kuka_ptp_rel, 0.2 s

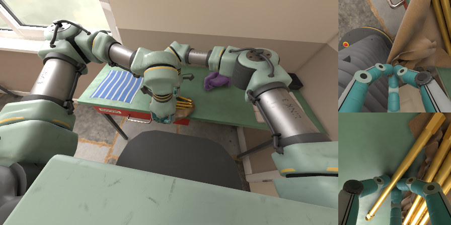R joints 92 -3 -104 64 -110 93 54, 549 68 756, 0 1 -100, -96 28 0, 11, tips 0 -17 146, 8 8 143, -8 8 143. L joints 97 25 -90 135 -120 107 76, 328 73 838, 4 1 -100, 100 0 4, 1, tips 0 6 148, 9 -6 147, -8 -7 147. Torso joints 220. Base. Head 10 56. Camera 96 13 1243, 55 10 -83, 17 -99 0

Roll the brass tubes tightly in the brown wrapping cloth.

R: PTP_REL {A1 0.20, A2 0.07, A3 0.05, A4 0.15, A5 0.07, A6 0.15, A7 -0.01}
R: GRIP(9.4)
L: GRIP(45.0)
